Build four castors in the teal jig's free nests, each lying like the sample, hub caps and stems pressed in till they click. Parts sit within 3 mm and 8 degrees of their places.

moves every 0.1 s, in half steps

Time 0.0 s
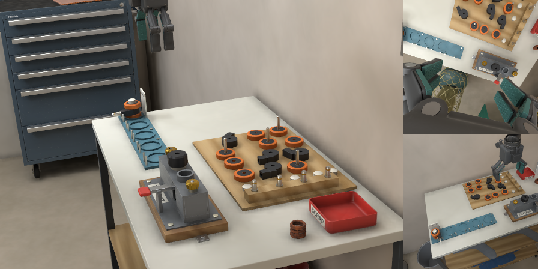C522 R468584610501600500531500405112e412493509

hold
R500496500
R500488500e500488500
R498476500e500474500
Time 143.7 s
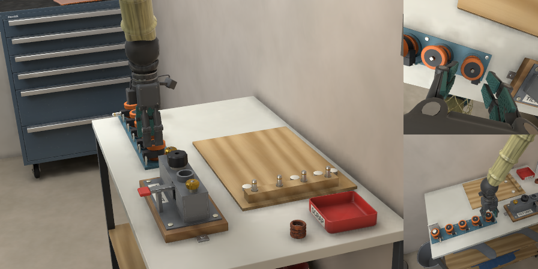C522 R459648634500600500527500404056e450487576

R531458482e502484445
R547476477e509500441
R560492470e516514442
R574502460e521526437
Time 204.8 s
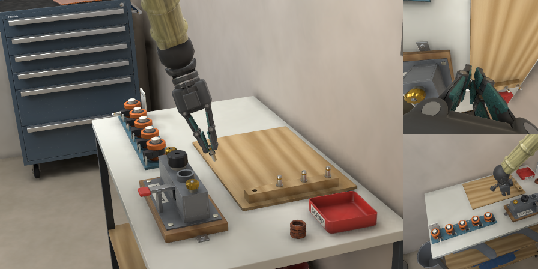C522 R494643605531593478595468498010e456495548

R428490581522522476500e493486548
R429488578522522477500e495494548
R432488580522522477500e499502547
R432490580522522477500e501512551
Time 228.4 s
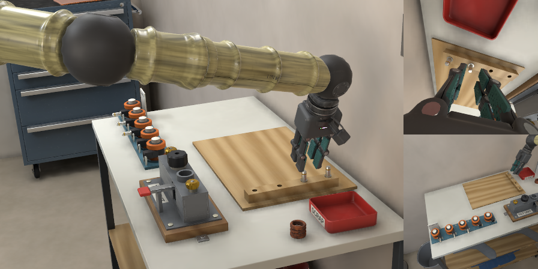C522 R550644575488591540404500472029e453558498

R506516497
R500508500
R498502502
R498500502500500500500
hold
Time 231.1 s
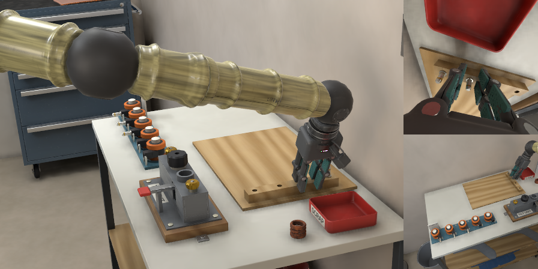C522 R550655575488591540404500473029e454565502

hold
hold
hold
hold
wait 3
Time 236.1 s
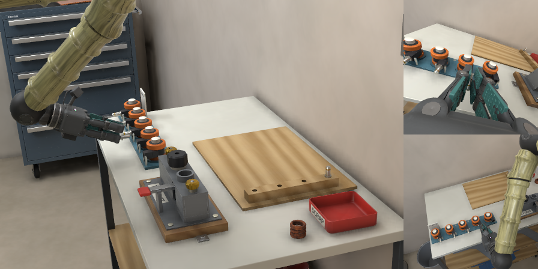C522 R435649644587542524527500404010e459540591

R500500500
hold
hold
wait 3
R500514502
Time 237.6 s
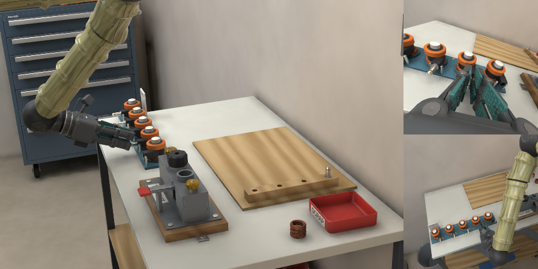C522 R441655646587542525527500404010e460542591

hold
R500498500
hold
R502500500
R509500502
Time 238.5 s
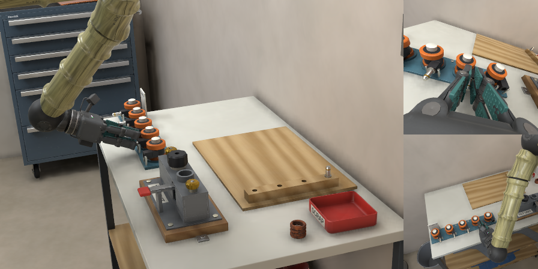C522 R444655647587543525528500404010e460541590

R524506508e499490504
R524506510e499494504
hold
hold
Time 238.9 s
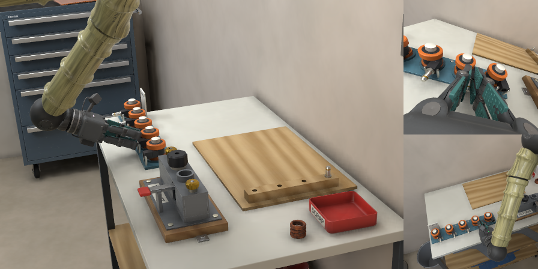C522 R445655647586544525528500404010e460539590

hold
R509500504
R498498502
R492498500
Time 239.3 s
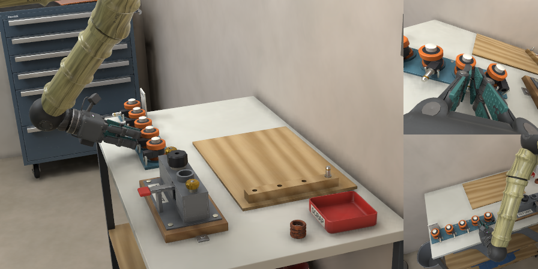C522 R445655647587543525528500404010e460539590

R487498496
R487498496
hold
hold
R500500500
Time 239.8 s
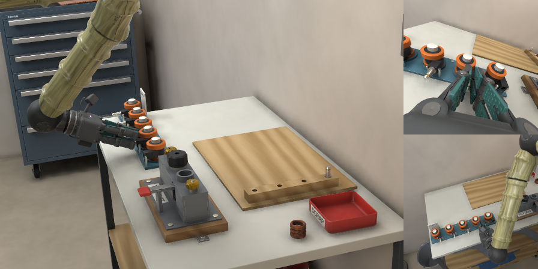C522 R443655647587542525527500404010e459541591

R504500501
hold
hold
hold
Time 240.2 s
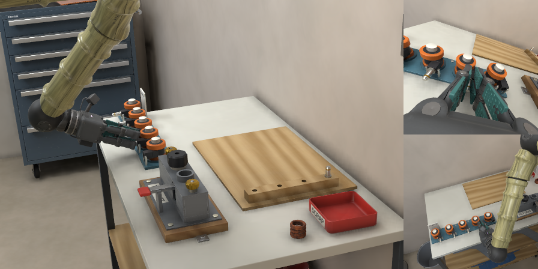C522 R444655647587542525528500404010e460540591

R500500500500500500516
hold
hold
hold
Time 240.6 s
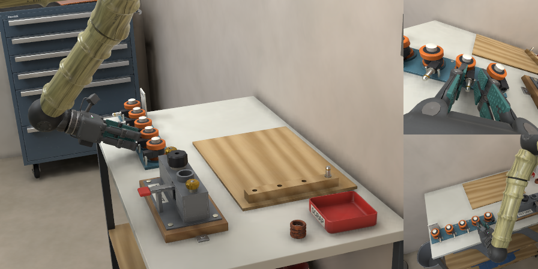C522 R444655647587542525528500404026e460540591

hold
hold
R500476500
R502450500500500500503
R513434495
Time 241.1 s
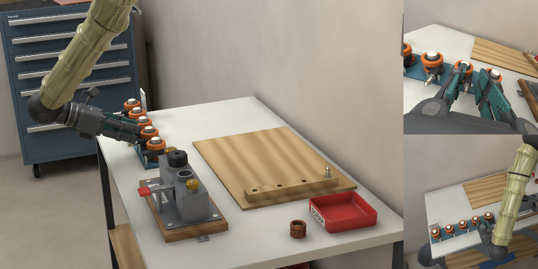C522 R445648647587542525528500404029e460535589

R528428489494498501500
R545442479475492507500
R558464473454486515500
R569484467444484519500
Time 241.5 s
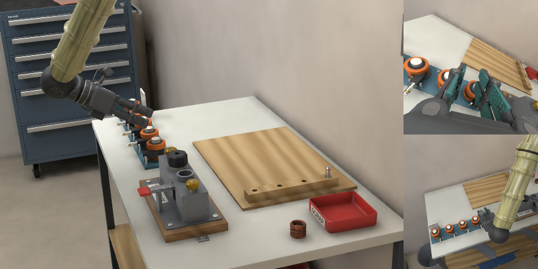C522 R455638642582554520535480409029e458513582

R578494463443482519500
R584502460443482519500
R590504457441482519500
R589502455441484521500
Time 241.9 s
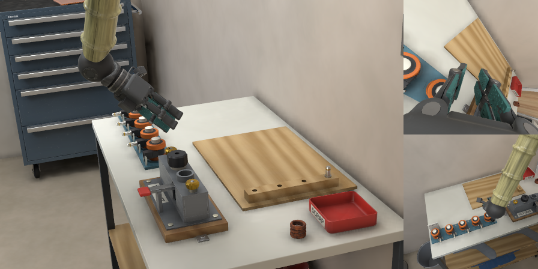C522 R474639632572570503551450430029e451493581

R588502457441484521500
R588502457441482519500
R588502457443482519500
R586502459443482519500e469500573
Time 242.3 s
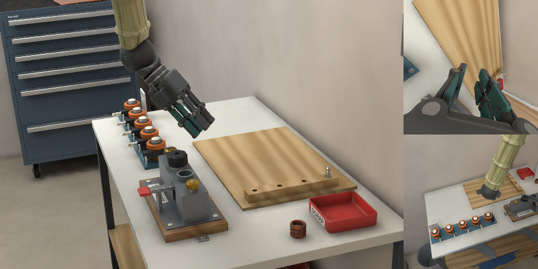C522 R491639623562576482566437459029e442483594

R586502459444482519500e484516556
R588504457459482522500e508522509
R591504454475482527500e531522458
R593506452484482532500e546528422
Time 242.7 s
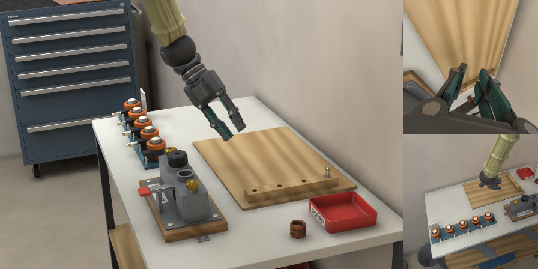C522 R513640613551579466582444491029e443487596

R595506452487482531500e551536405
R595506454489480530500e552546399
R593506456487480531500e549558405
R595504456488480533500e545570414
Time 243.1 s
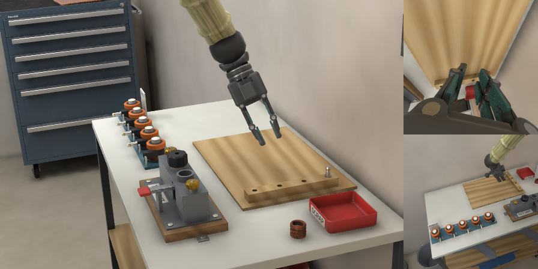C522 R534641603535587465594465507029e454497575

R593504454490480532500e539578427
R595504454489480530500e535586447
R591504456489480530500e529592468
R577504463489484527500e520588488
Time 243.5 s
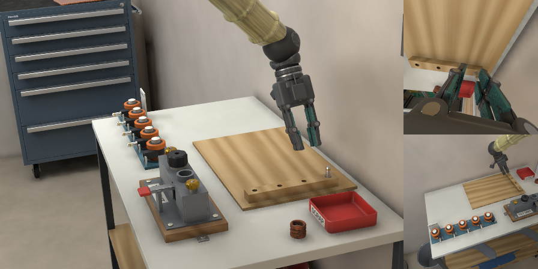C522 R554642593517591462597490521029e462516563

R560504470492486520500
R539510482494490511500
R523518492497494507500
R510518498
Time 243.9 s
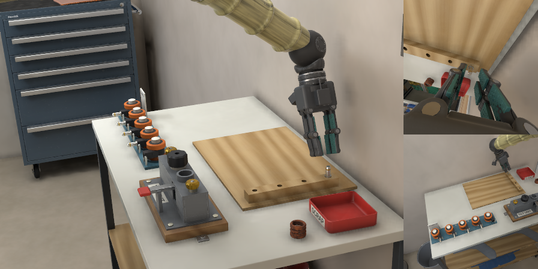C522 R562645589511591460596501527029e464530563

R502510500
hold
R498500502
hold
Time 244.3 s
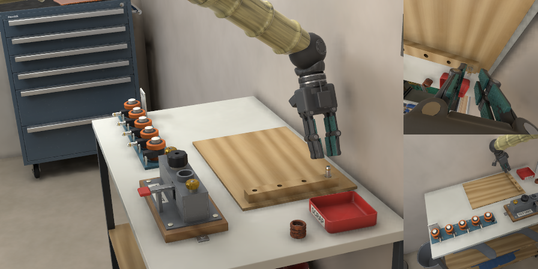C522 R562645589512591460596500527029e464532564

hold
hold
hold
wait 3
R498498500
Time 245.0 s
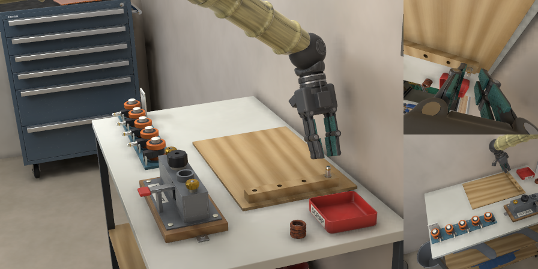C522 R562646589512591460596500527029e464532564

hold
hold
hold
R498516498
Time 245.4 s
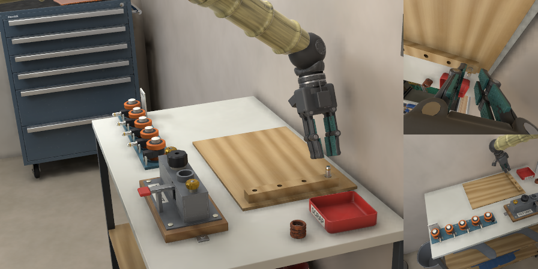C522 R562646589512591460596500527029e464532564

R497532494
R497540494
R500534498
R498526500
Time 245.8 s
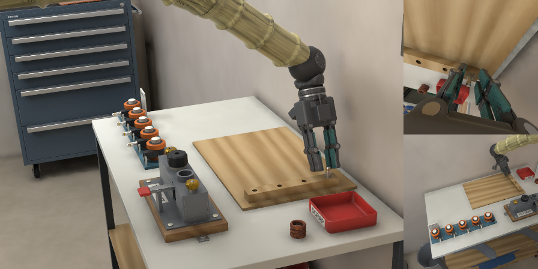C522 R562654588511591460596500527029e465537565

R498516500
hold
R500500502
R500498502498500500471
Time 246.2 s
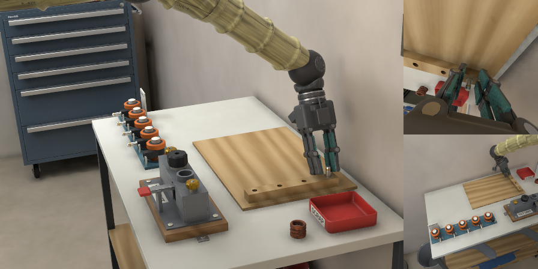C522 R562655588512591459596500527029e465539565

hold
R498500500
hold
hold
hold
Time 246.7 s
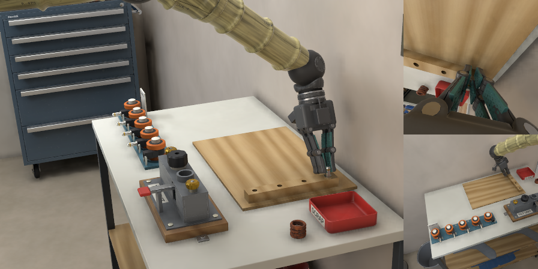C522 R561655588511590459596500527010e465539566

R500478500
R498456502502500500500
R493450505506502499500e499456476
R483462509510506500500
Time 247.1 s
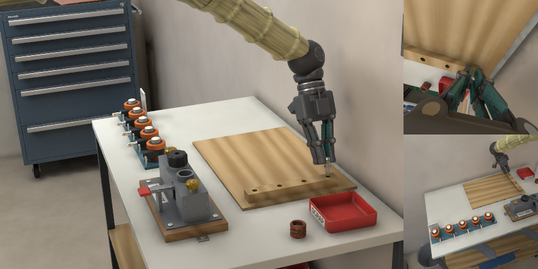C522 R561648589512591460596499527010e465532563

R469478520523512502500
R455488531535516502500
R437490542547522501500
R424486549557528501500
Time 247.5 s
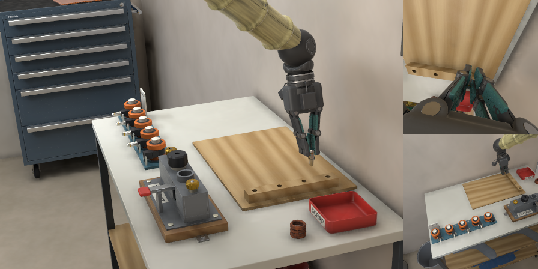C522 R551645595508598482599494515010e464522550

R418484552562528503500e486470370
R418486550562528505500e483490367
R417488546562530505500e476502364
R416486542560528503500
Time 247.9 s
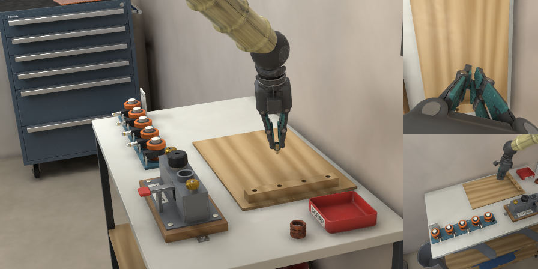C522 R534642606508597525599494490010e459517524

R412484539553530498500
R411486537544530494500
R422488531529526492500
R437494522517520493500
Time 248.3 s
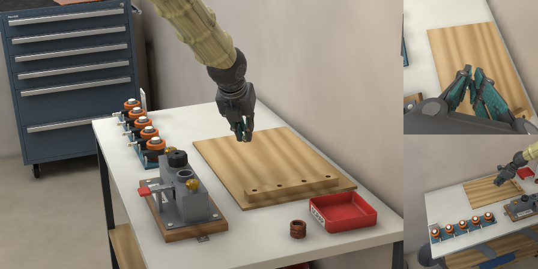C522 R516639613520584551595496468010e455510512

R448494518509518494500
R450494516507518495500
R445492512507520493500
R437494512508522490500e479422648
